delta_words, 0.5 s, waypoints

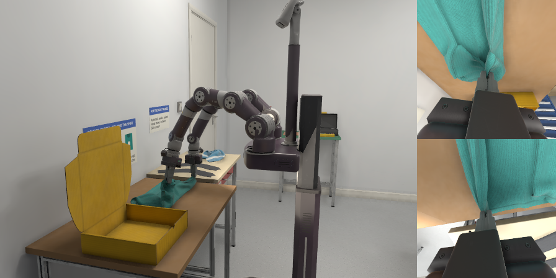R -89 525 1839, 0 100 1, -96 0 29, 2. L -205 470 1542, -18 96 -23, 81 1 -58, 5. Base. Camera 580, 0 16 99, 100 0 0

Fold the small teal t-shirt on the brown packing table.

R left 12 down 8 away 4 tipaway 0 close 2 L left 38 down 25 away 9 tipaway 5 cw 12 tipright 5 open 2 B500500500
